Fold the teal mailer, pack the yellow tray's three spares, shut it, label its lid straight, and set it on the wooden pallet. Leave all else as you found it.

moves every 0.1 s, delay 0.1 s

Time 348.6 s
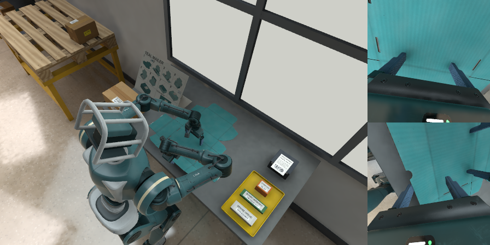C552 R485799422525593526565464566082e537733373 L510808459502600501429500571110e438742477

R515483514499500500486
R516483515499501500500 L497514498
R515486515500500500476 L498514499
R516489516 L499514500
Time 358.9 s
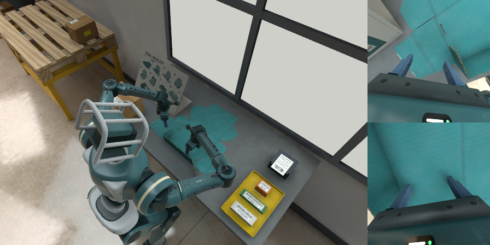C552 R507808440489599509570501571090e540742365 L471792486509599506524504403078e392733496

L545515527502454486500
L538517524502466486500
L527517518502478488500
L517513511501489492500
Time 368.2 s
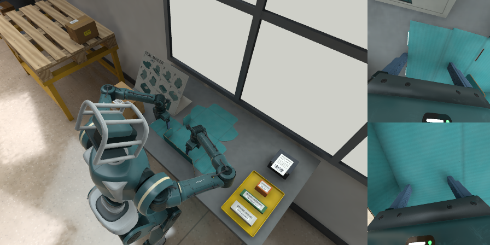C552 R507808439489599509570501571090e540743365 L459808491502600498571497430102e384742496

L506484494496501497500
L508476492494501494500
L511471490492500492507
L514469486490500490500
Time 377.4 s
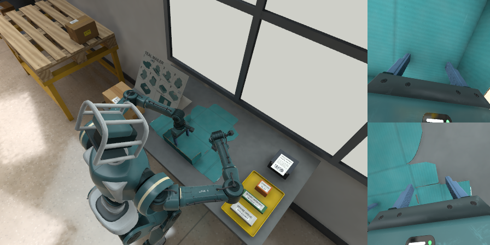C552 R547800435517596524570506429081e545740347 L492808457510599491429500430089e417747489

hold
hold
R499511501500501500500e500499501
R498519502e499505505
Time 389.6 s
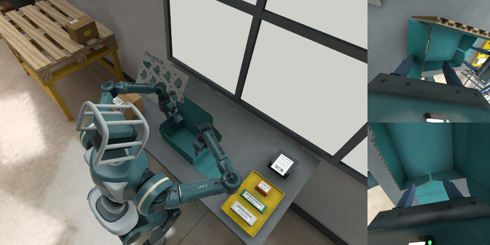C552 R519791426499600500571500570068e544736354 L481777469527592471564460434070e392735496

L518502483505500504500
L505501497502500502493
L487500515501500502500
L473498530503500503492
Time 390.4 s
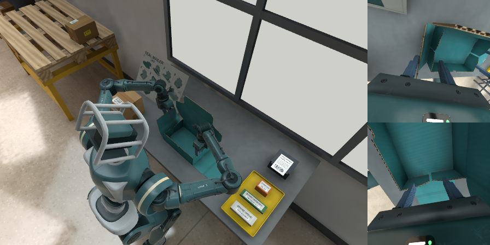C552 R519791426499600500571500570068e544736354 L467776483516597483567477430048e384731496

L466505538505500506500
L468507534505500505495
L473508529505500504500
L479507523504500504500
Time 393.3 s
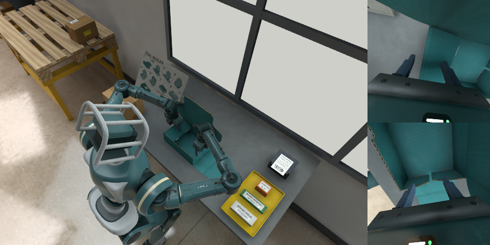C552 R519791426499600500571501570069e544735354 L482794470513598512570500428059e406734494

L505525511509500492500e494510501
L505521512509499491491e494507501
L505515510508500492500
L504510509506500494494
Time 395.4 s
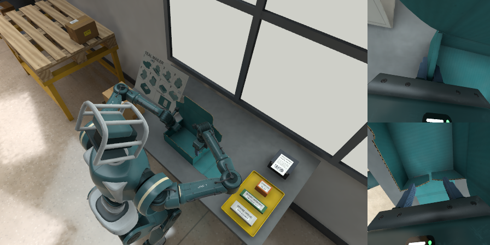C552 R519791426499600500571501570069e544735355 L485804477529591529570500428009e403739495

L497520502505500506509
L496520503505500508500
L496519504506499508510
L496517505507498507500
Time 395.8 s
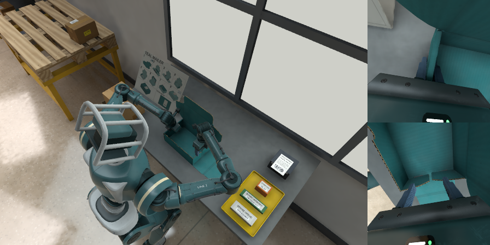C552 R519791426499600500572501570068e544735355 L484806477525591532569507428020e406739494

L497516504506499505500
L498515503505499503500
hold
L499514503503498501491
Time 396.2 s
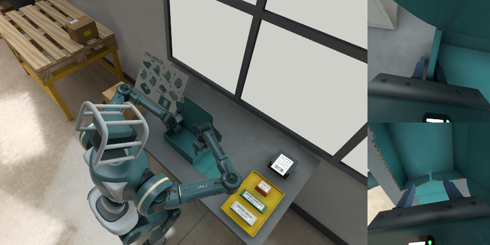C552 R519791426499600500572501570068e544735355 L483806477521591535568512428021e408739493

hold
hold
hold
hold
R502506500 L499510502501498498495e499503500
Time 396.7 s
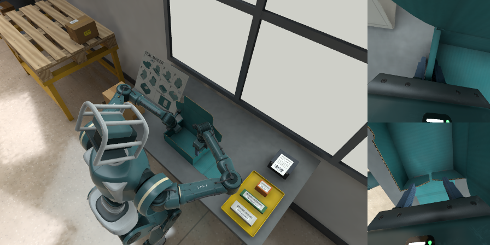C552 R519791426499600500572501570068e544735354 L484807477522591534568511428016e408739493

R503500498500502499505 L501507500497498495500e492503502
R507485491500511499500 L502504499496499494500e489502503
R512472482500523499514 L503501499497500494493
R518476473501536500500 L502501500499500496487
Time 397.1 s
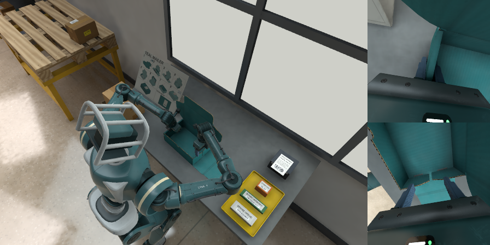C552 R521787423500600500579501561078e545733350 L484806476527592529570502429010e404739494

R523492467500545501510
R525507468500550501500 L500502501
R525518473500550502505e500506465
R526529480501550503500e499509471
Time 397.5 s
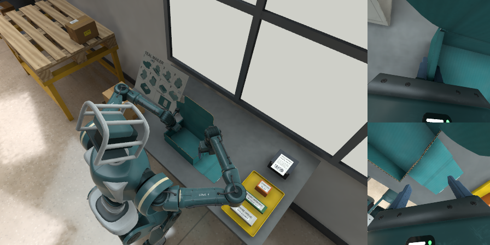C552 R530785410499600500600501499096e546734334 L485806476528592527570500429009e404739494

R526535486501548503503e498512478
R521533490501543503500
R516526494501535502500
R510517496500520501500
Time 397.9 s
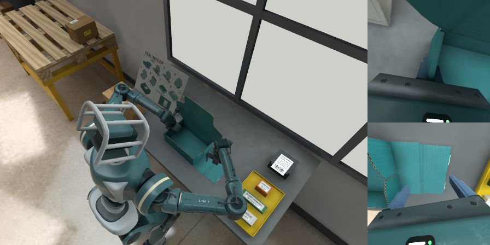C552 R540798404496600503578505437100e545738327 L485806476528592527570500428009e404739494

R506510498500507500500
R503505499
hold
hold
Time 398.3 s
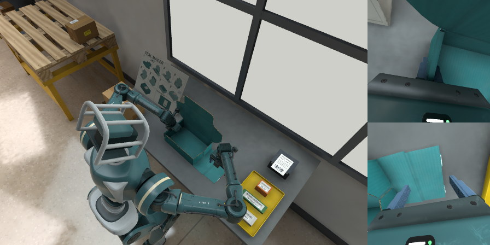C552 R542802403496600504569505428100e545739326 L485806476528592527570500428009e404739494

hold
hold
hold
R499499501
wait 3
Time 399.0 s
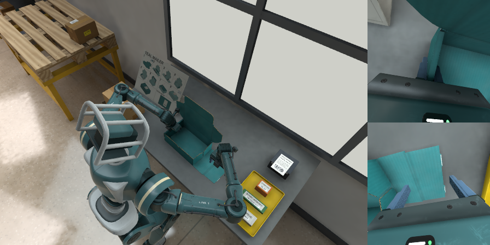C552 R542801404497600504570505429100e545739326 L485806476528592527570500428009e404739494

R498509500e500498501 Le499497500
R497517499
R497519499
R498516500 L500503501501500500500
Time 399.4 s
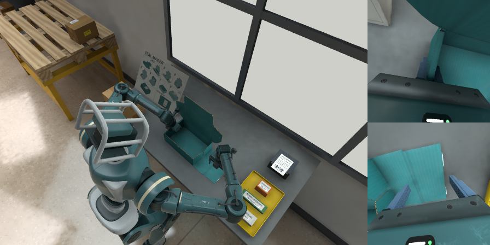C552 R541807403496600504570505429100e545740327 L485806476528592527570500428009e404738494

R499510502
R499506502
R497505504
R494505507
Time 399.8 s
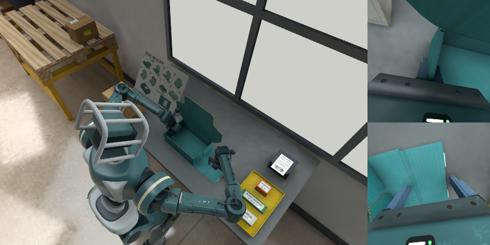C552 R541809404498600502570503428101e545741328 L485806476528592528570500428009e404738494

R492504508
R492503508502499502500
hold
hold
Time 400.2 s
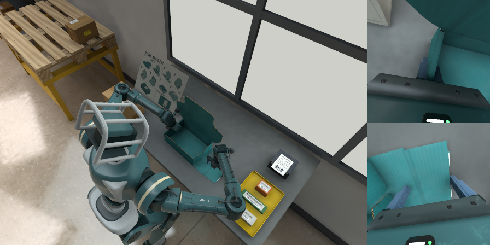C552 R539809405498600502570503428102e545741330 L485806476528592527570500428009e404738494

hold
R496501504
R496498504
R495491505503499503500
R495483505504500503500
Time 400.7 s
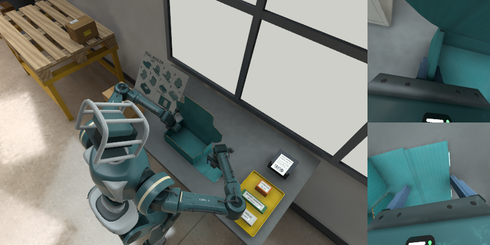C552 R539808406497600503570504429102e545741330 L484806477528592528570501428009e404738494

R493475506505500505500
R491470509507499507500
R487468512510499509500
R486471514510499510500
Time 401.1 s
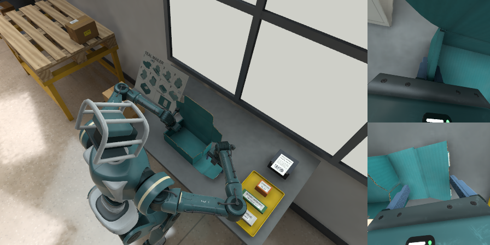C552 R536796408490599511569515429102e545738327 L484806477528592528570500428009e404738494

R490482510507499508500
R495494505
hold
R498500502
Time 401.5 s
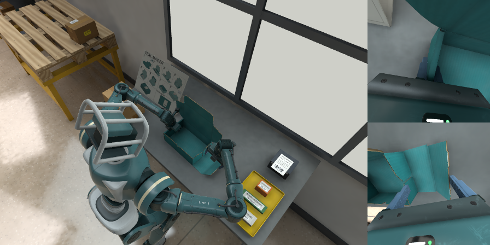C552 R534791410484597516568523431101e545738326 L484806477528592528570500428009e404738494

R499502501
R506509494e499498492
R514517486e497501484
R516522484501500500500
R514526486500500499500
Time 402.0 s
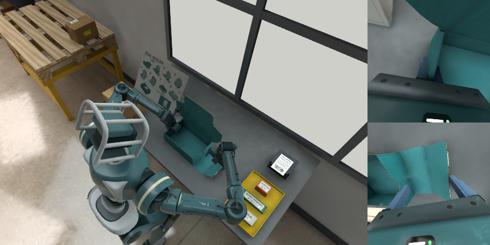C552 R538796407483597517568524431100e544738321 L485806476528592528570500428009e404738494

R509527490
R505525496
R499515502
R494504506501500501500
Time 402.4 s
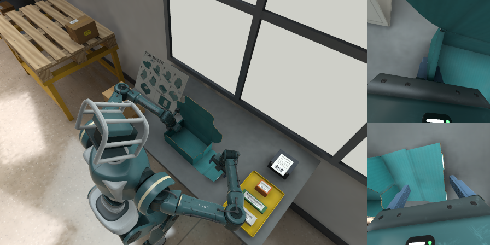C552 R541806403484597516568523431100e543741320 L485806476528592528570500428009e404738494

R492498508503500503500
R491492508505500505500
R493480506507500507500
R495469505509500509500
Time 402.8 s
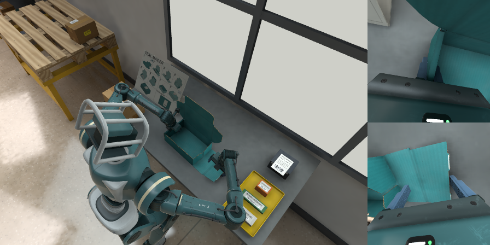C552 R538804406480596520567528431100e543741320 L485806476528592527570500428009e404738494

R492464509511500510500
R488465513510500510500
R484468516509500509500
R480471520507499507490e502495506
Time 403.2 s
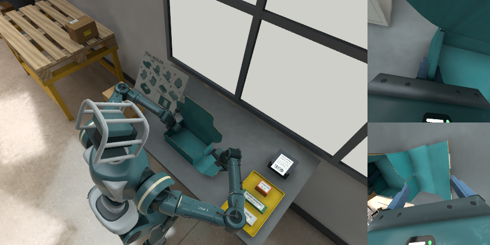C552 R535789410467588533562547437100e543739317 L485806476528592528570500428009e404738494

R478476523503499503500e505491517
R476480525499500499483e506492525
R473486527495500495500e507492535
R472491529493500493488
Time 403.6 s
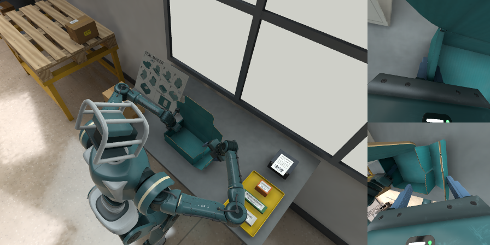C552 R525779420465587535561549438081e545736327 L485806476528592528570500428009e404738494

R471497530492500492500
R472500529492500493500
R482501518495500496500
R496501504498500498493
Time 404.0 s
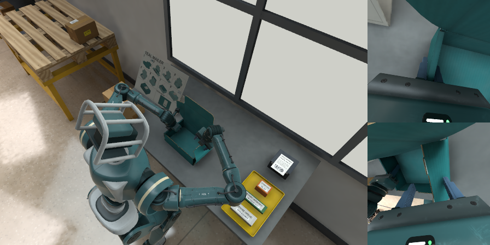C552 R513777432475594524566535433070e545732346 L485806476528592527570500428009e404738494

R515499485499500498500
R529498471497500497492
R536497463496500496500
R538498462495500495492e499494466
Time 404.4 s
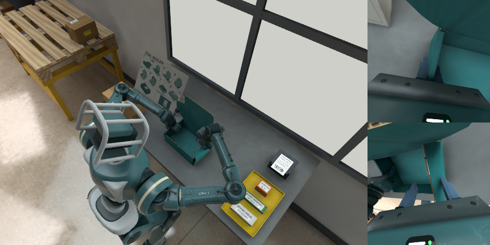C552 R521777424479596521567530432056e546732336 L485806476528592527570500428009e404738494

R539499461494500495500
R538502461494500495493
R536505463495500495500
R533507466495500495495
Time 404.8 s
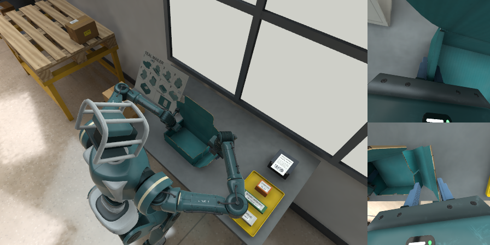C552 R537777407486598514569519430041e544731323 L485806476528592527570500428009e404738494

R529507471495500495500
R523507478496500496500
R513504487
R504501496499501499500
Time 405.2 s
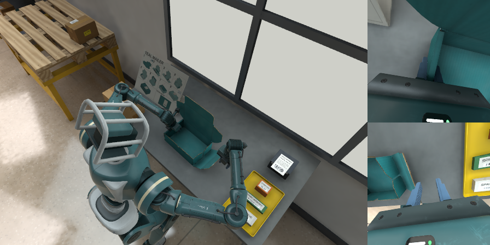C552 R548780396492599508570511429036e543732317 L485806476528592527570500428009e404738494

R500500500
hold
R500503501500500500503
R497515503
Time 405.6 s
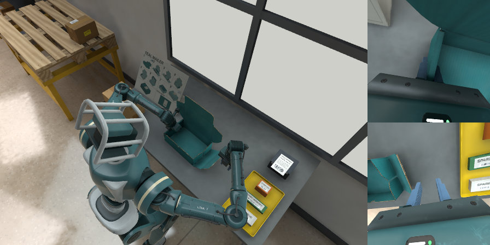C552 R549780396493599508570511429036e543732317 L485806476528592527570500428009e404738494

R494526506500501501514e500505503
R490520510502502503500e501503504
R487505514505501505516
R483496517507500506500
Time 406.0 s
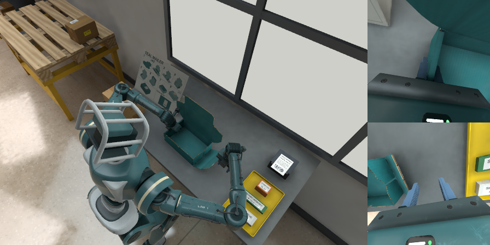C552 R545787399490599510568514428054e543733318 L485806476528592527570500428009e404738494

R481494520507500506516
R480494521505500505500
R480495522
R478496524499500499500
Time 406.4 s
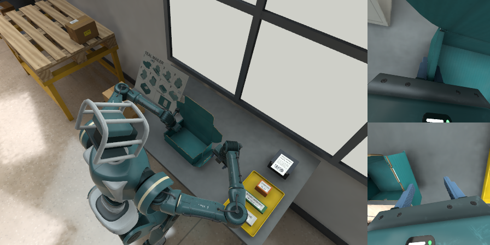C552 R538784407482597518566525430074e544734323 L485806476528592527570500428009e404738494

R477494526496500496500
R475492527493500493500e504488543 Le500502500
R474495527491500491500e501487550
R476501525492500489500e498487547
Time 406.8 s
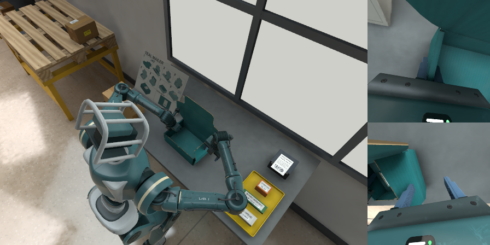C552 R527782418490599511568515428075e546730340 L485806476528592527570500428009e404738494

R480508522495500487500e495491543
R485515519499500490500e496499529
R490521515503500493500e497508518
R496527510506500494497e499512507
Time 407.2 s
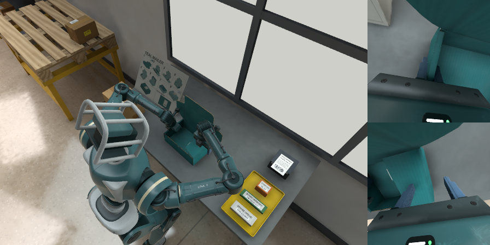C552 R520786426506600505569500427074e544729354 L485806476528592527570500428009e404738494

R501529506507500494484
R505529505507500493500
R508527504508500492482
R509523505509500491500
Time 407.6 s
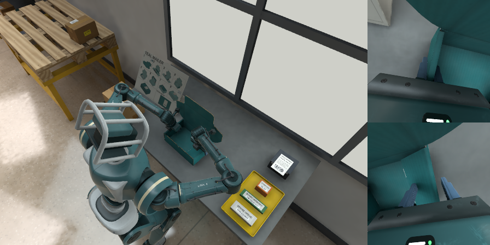C552 R520798429516598515569500428054e544735353 L485806476528592528570500429009e404738494

R511519504509500490491
R510514504507500492500
R508510503505500494494
R506504501
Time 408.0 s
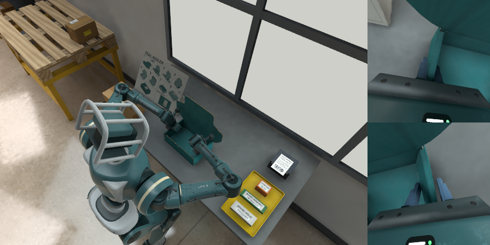C552 R524805431527593527569501428037e544739352 L485806476528592527570500429009e404738494

R504500499501501498484
R503498499
R503497498499500499479
R502497499499500499500
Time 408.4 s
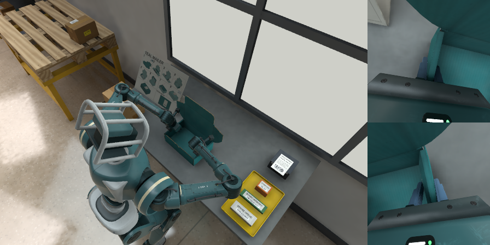C552 R525805431529591529569501428025e545739351 L485806476529592527570499429009e404738494

R501496499499501499490
R500496500499501500491
R499496501499500500493
R499498501500500500493
